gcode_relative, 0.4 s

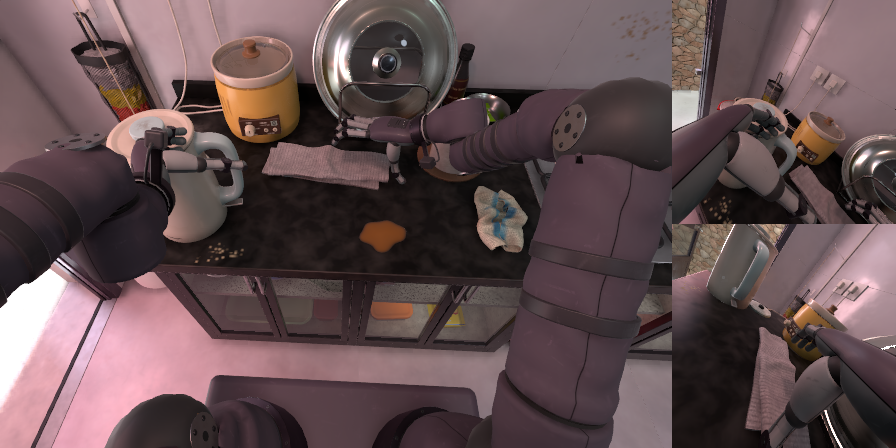R 657 -41 869, 11 33 -94, 34 87 35, 114, tips 15 -48 120, 21 134 123, 4 133 123, -13 134 119, -31 133 100. L 465 229 1076, 77 -43 -47, -49 -87 0, 114, tips 15 24 137, 21 -109 141, 4 -109 141, -13 -110 136, -28 -111 118. Camera 45 4 1467, 59 3 -81, 5 -100 0

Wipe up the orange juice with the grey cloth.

T1 G91 G1 X0.1 Y0.7 Z-0.3 A-0.1 B-0.3 C0.2 S114.2
